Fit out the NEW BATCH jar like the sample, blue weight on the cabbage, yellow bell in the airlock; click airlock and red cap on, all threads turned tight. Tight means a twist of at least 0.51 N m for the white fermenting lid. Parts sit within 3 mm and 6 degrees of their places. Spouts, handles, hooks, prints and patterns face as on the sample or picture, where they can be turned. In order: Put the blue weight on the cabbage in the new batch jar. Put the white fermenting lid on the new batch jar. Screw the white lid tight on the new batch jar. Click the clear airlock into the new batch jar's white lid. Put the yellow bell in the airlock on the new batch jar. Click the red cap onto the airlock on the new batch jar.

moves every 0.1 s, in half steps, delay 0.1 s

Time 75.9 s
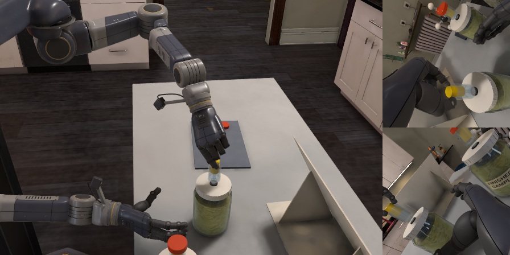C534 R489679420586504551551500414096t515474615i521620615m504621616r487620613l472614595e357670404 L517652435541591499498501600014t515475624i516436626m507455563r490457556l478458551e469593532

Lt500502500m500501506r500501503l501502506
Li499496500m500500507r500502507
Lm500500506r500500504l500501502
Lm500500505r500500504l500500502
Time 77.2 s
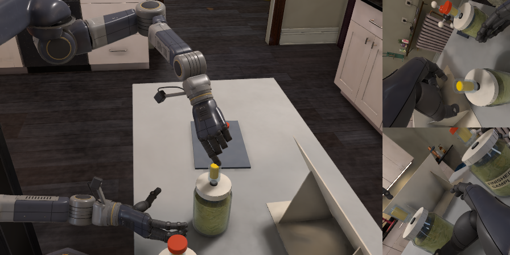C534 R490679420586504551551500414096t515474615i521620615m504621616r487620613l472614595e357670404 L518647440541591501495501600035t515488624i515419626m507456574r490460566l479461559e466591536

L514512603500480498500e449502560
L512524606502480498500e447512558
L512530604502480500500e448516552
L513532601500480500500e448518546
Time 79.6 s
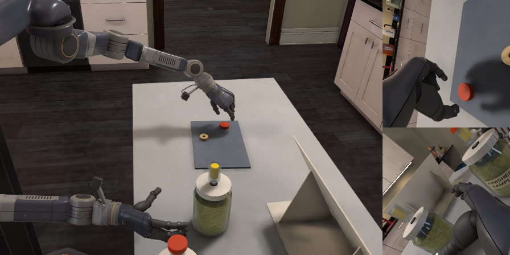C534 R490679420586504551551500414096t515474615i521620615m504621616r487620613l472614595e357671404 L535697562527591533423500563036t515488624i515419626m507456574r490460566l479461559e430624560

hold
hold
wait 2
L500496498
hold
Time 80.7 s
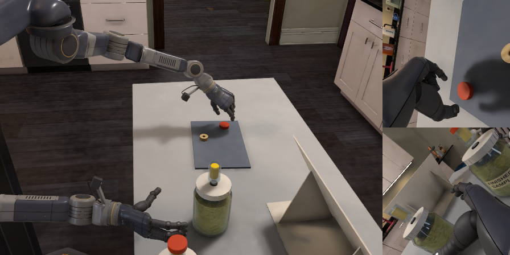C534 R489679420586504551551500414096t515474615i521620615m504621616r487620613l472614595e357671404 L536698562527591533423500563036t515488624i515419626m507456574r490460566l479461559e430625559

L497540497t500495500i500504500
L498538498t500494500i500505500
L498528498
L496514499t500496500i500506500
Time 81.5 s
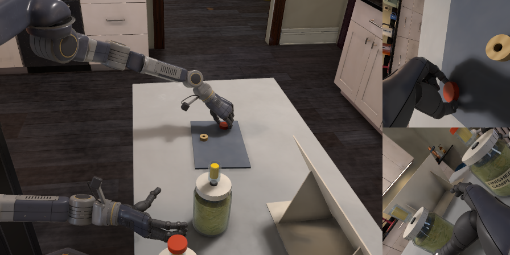C534 R489679420586504551551500414096t515474615i521620615m504621616r487620613l472614595e357671404 L535707562527590533423500563024t515481624i515427626m507456574r490460566l479461559e432632555

Lt500494499i501508498m500500499r500500499
Lt501487498i502513497m500500497r500500497l500500497
Lt502483496i502516496
Lm500500497r500500497
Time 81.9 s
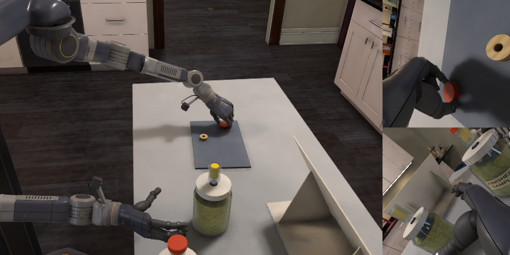C534 R489679420586504551551500414096t515474615i521620615m504621616r487620613l472614595e357671404 L535708562527590533423500563022t515480624i515430625m507456572r490460564l479461558e432632555

Lt502485497i502514497m500500497r500500497l501499498
Lt501491499i501509499m500500497l501499498
Lt501493499i501508499m500500497r500500497l500499498
Lt501490499i501510498m500500497r500500497l500500498
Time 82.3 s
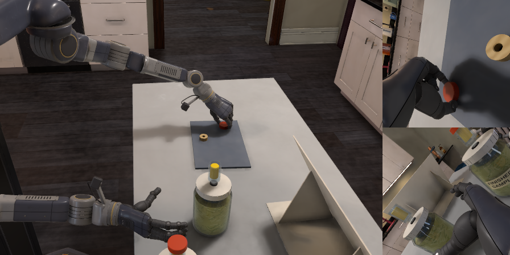C534 R489679420586504551551500414096t515474615i521620615m504621616r487620613l472614595e357671404 L535708562527590533423500563022t515480624i515430626m507456569r490460561l479460555e432632555

L498488498t501491499i502509498m500500497l500500498
L498474498t501492499i502508499m500500497r500499498l500499498e498482511
L497446497500506500500m500499498e494466520
L496420489500510500500r499498499e489456527
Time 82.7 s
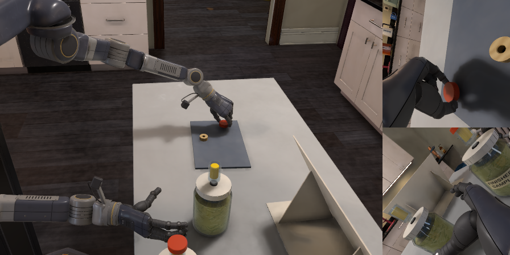C534 R490679420586504551551500414096t515474615i521620615m504621616r487620613l472614595e357671404 L535704562527591533423500564023t515480624i515430626m507456565r490459558l479459552e431630556

L495402478500514498500i500508498e485448528
L493396469500516500500e487444525
L491398457500518500500t501491499e490442522
L488404443500518500500t501489498i501510498m500500499r500499499
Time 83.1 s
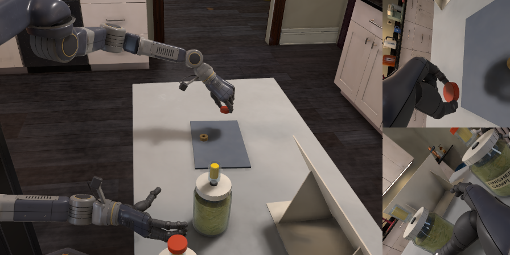C534 R489679420586504551551500414096t515474615i521620615m504621616r487620613l472614595e357671404 L535683556531590530430500572023t515480624i515430626m507455564r490458557l478459552e428619562

L487412431498518500500t501487498i502512498l500500499
L486420423498518500500t501486497i502513497
L484428417500516500500t501485497i502515497e505454505
L485434411500516500500t500490498i501510498e513454501
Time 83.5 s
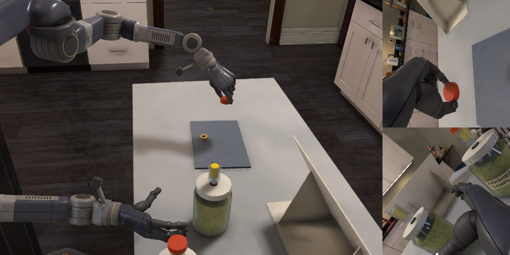C534 R490679420586504551551500414096t515474615i521620615m504621616r487620613l472614595e357671404 L532665541534590525441500581022t516480624i515430626m507455563r490457556l478459551e426608566

L484442405500518500500t500492498i501509498e514458499
L483448401500518500500t500493499i501508498e518464496
L482454397498518500500e525470493
L482460395498518500500m500500501l501500501e532474487
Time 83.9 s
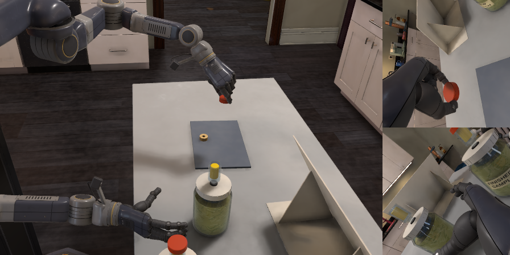C534 R490679420586504551551500414096t515474615i521620615m504621616r487620613l472614595e357671404 L529653520537590521452500588023t515481624i515430625m507455563r490457556l478459551e429599565

L482466395500518500500t500491499i501507499r500500501e536476484
L481470394500518500500e539476481
L481474392500518500500e544474476
L481478392500518500500e549476471
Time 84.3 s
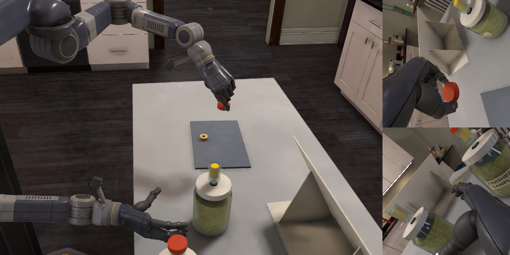C534 R490679420586504551551500414096t515474615i521620615m504621616r487620613l472614595e357671404 L526646497540591515464500593023t515480624i515429626m507455564r490457557l479459552e437592562

L481482392500518500500e552482466
L481484390498518498500e553486462
L481490390498518498500e556488455
L481494390500516500500
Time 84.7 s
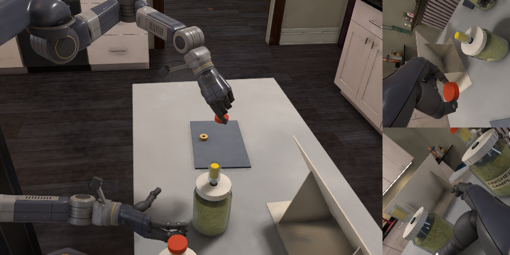C534 R490679420586504551551500414096t515474615i521620615m504621616r487620613l472614595e357671404 L522643473542590510477500597023t515480624i515429626m507455564r490457557l479459552e448588555

L481500390500516500500
L481504392500518500500e557502441
L482514397500518500500e553506440
L484522407500516498500e548510437
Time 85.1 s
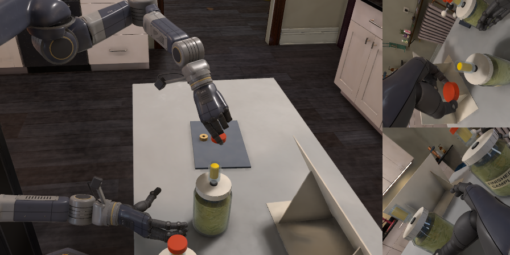C534 R490679420586504551551500414096t515474615i521620615m504621616r487620613l472614595e357671404 L519643449542591504490500600023t515480624i515429626m507455564r490457557l479459552e461586543

L485524430500512498500e535516452
L488520455498508500500e520516471
L494512481498504500500t501492499
hold
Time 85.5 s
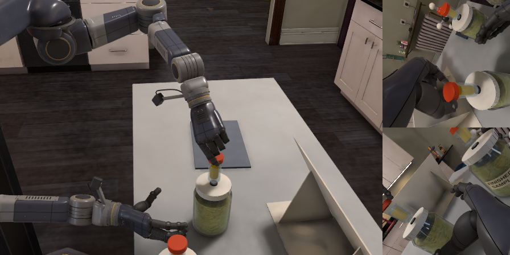C534 R490679420586504551551500414096t515474615i521620615m504621616r487620613l472614595e357671404 L517649435542591501498500600023t515480624i515429626m507455564r490457557l479459552e468588533

hold
hold
L498500498
L498504498
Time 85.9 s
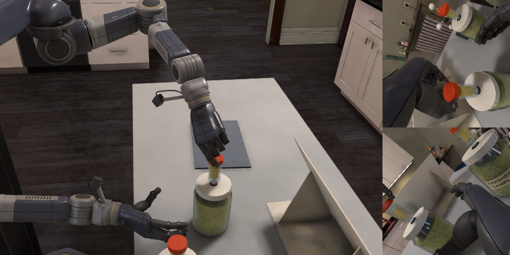C534 R489679420586504551551500414096t515474615i521620615m504621616r487620613l472614595e357671404 L517649435542591500498500600023t516480624i515429626m507455564r490457557l479459552e468589532

L498512498502500502500
L498518498
L498516498
L498512498
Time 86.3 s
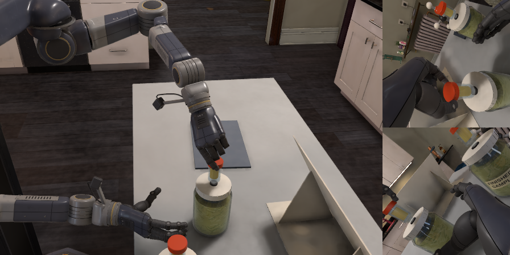C534 R489679420586504551551500414096t515474615i521620615m504621616r487620613l472614595e357671404 L517652435542591501498499600023t516480624i515429626m507455564r490457557l479459552e469590532

hold
hold
hold
L498502500t500487497i502513497m500500501
L498506500t501480495i503520494
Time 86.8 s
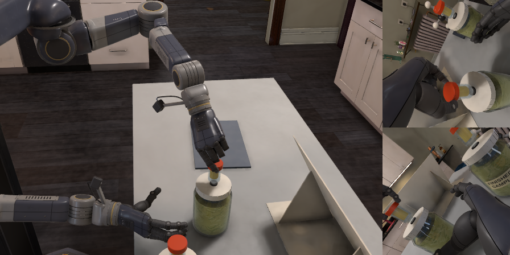C534 R489679420586504551551500414096t515474615i521620615m504621616r487620613l472614595e357671404 L517653435542591501498499600023t516480624i515429626m507455564r490457557l479459552e469591531

L500512500t501478495i503521494m500500499r500500499
L502518500t502474493i504525492l500500499
L502524500t503470491i504529490
L504528501t504465488i505532487
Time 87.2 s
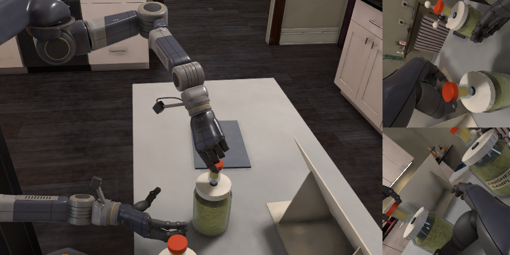C534 R489679420586504551551500414096t515474615i521620615m504621616r487620613l472614595e357671404 L517654435542591501498500600022t515479624i515430625m507455564r490457557l479459552e469592531

L506530501t505462486i507536484m500500499
L506532501t506458484i508539482r500499499e503510495
L507536503t506456482i507540480e503510495
L507536503
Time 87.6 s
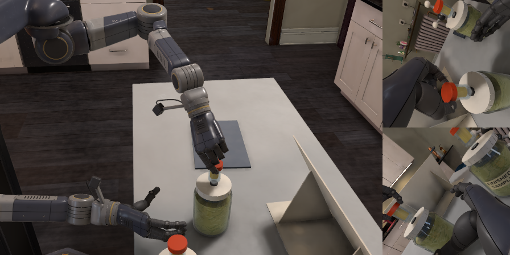C534 R489679420586504551551500414096t515474615i521620615m504621616r487620613l472614595e357671404 L517655435543590500498501600022t512480624i515432624m507455563r490457556l478459551e470593531

hold
hold
L503526503
L503518503
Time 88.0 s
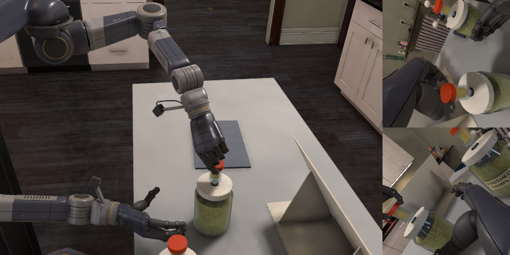C534 R489679420586503551551500414096t515474615i521620615m504621616r487620613l472614595e357671404 L517655435543590500498501600022t510480624i515433624m507455563r490457556l478459551e470593531

L501512504
L498506502
L498502502
L497500503
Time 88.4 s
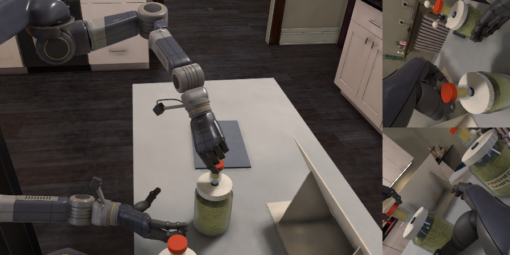C534 R489679420586504551551500414096t515474615i521620615m504621616r487620613l472614595e357671404 L517655435542591501498500600022t511480624i515432624m507455563r490457556l478459551e470593531

L497496503
L497494503
L494494501
L494492501
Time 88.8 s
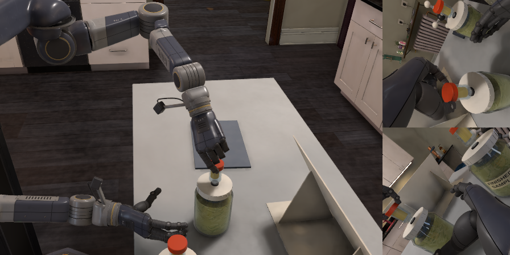C534 R490679420586504551551500414096t515474615i521620615m504621616r487620613l472614595e357671404 L517654435542591501499500600022t512480624i515432624m507455563r490457556l478459551e469592531

hold
Lt505456482
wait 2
L496496499t502476494i503522493
L496498499t501500500i500501500
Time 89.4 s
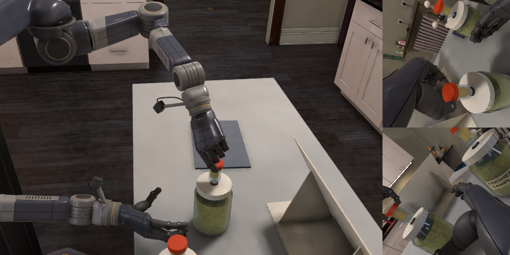C534 R490679420586504551551500414096t515474615i521620615m504621616r487620613l472614595e357671404 L517654435542591501498500600022t513480624i515432624m507455563r490457556l478459551e469592532

L496500499t500501500i500498500
Lt500502500i500497500
Lt500503500i500497500
L498498498t501507499i500492500m500501503r500501502l500501501
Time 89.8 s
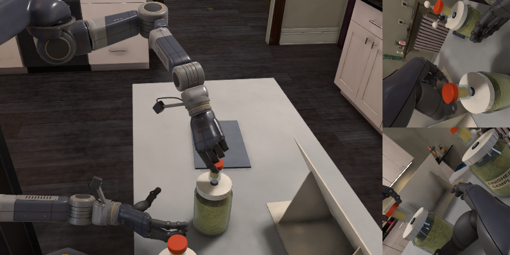C534 R489679420586504551551500414096t515474615i521620615m504621616r487620613l472614595e357671404 L517654435542591501498500600026t513483624i515429625m507455563r490457556l478459551e469592532

L498492498t502505500m500501506r500500504l500501504
L496482499t502502500r500501504l500501503
L489466504t501498501i500498501m499500506r500503504l501501506e493476508
L480452510m499500506r500503504e488468513
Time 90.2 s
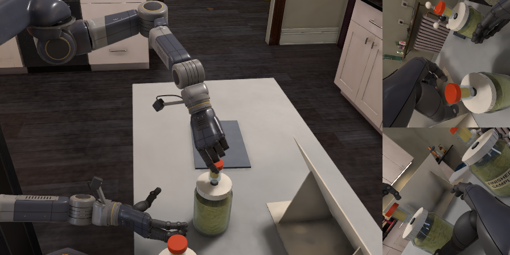C534 R490679420586504551551500414096t515474615i521620615m504621616r487620613l472614595e357671404 L516652435542591501498500600034t514488624i515421625m507456568r490458560l478460554e469591532

L463446516r500501504e482466520
L450446523m500500503r500499503l500500502
L443448529r500500502e471486537
L441452529r500500502e473514538
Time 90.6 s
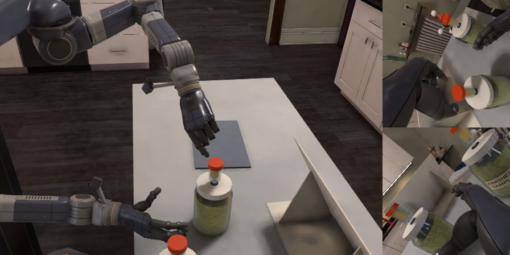C534 R489679420586504551551500414096t515474615i521620615m504621616r487620613l472614595e357671404 L508640440542591501498499600033t515486625i515421626m506457574r490459564l479460559e465584537

L448460525e477524536
L461468520
L476480511
L486490503
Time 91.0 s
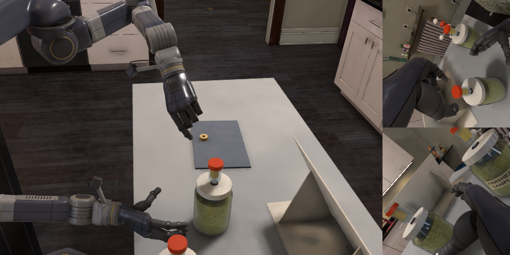C534 R489679420586504551551500414096t515474615i521620615m504621616r487620613l472614595e357671404 L499632445542591501498500600033t515486625i515421626m506457574r490460566l478460559e459586545

hold
hold
hold
hold
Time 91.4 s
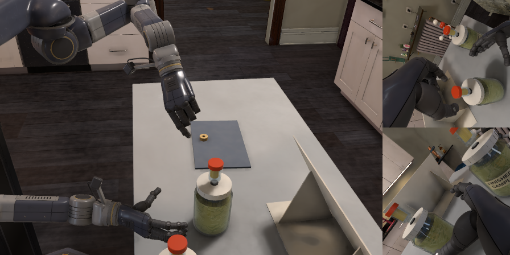C534 R490679420586504551551500414096t515474615i521620615m504621616r487620613l472614595e357671404 L498632445542591501498499600033t515486625i515421626m506457574r490460566l478460559e458585545

hold
hold
L496500499
hold
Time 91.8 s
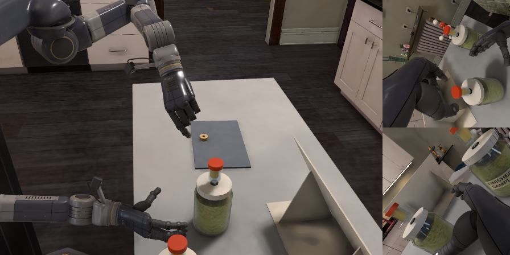C534 R489679420586504551551500414096t515474615i521620615m504621616r487620613l472614595e357671404 L498632445542591501498499600033t515486625i515421626m506457574r490460566l478460559e458585545

hold
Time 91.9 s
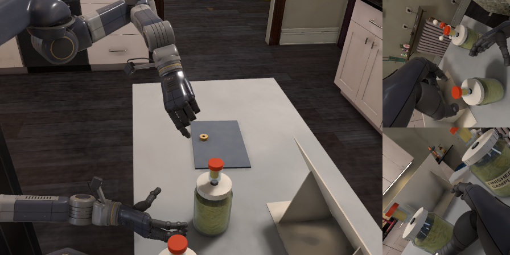C534 R489679420586504551551500414096t515474615i521620615m504621616r487620613l472614595e357671404 L498632445542591501498499600033t515486625i515421626m506457574r490460566l478460559e458585545

hold
hold
hold
hold
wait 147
done
